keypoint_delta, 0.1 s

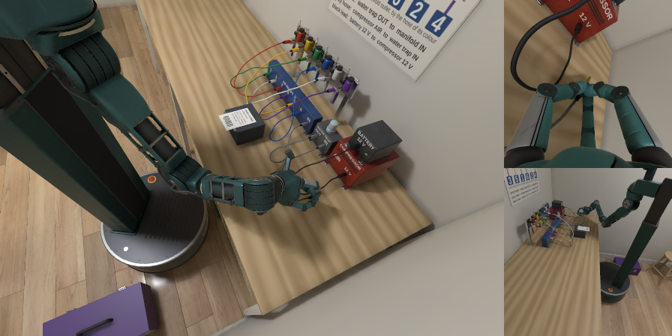R 240 591 301, 89 46 7, 30 -45 -84, 0, tips 0 -11 148, 0 0 145, -9 5 150. Base. Camera 1432, 8 84 54, 100 -9 0

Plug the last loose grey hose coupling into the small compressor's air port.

R452503529497502537519465474t500528480i471483468m537479461 B500500500
